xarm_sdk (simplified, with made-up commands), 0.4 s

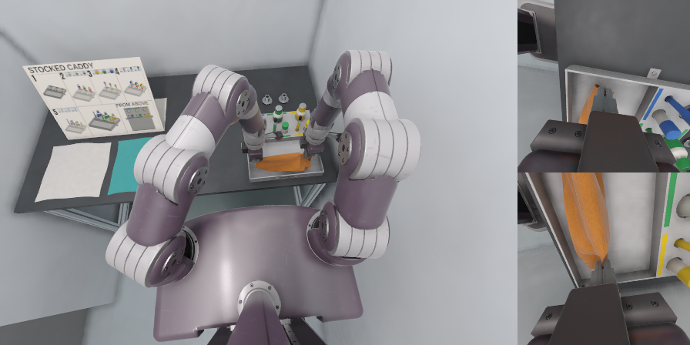R 413 -244 60, 0 0 -100, 100 0 0, 3. L 413 -33 61, 0 0 -100, 100 0 0, 3. Base. Head -6 66. Camera 3 -7 854, 40 -4 -91, -10 -100 0
right.set_servo_cartesian([412.6, -244.4, 60.4, -179.8, -0.2, 90.2])
right.set_gripper_position(28)
left.set_servo_cartesian([412.6, -33.4, 61.0, -179.9, 0.0, 89.8])
left.set_gripper_position(24)
base.move(0.0, 0.0, 0.0)
head.move(-5.7, 65.9)

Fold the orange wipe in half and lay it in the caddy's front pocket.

right.set_servo_cartesian([411.0, -243.6, 81.0, -179.6, -0.3, 90.3])
right.set_gripper_position(0)
left.set_servo_cartesian([410.7, -34.0, 80.2, -179.8, 0.0, 89.8])
left.set_gripper_position(41)
base.move(-0.1, -0.1, 0.0)
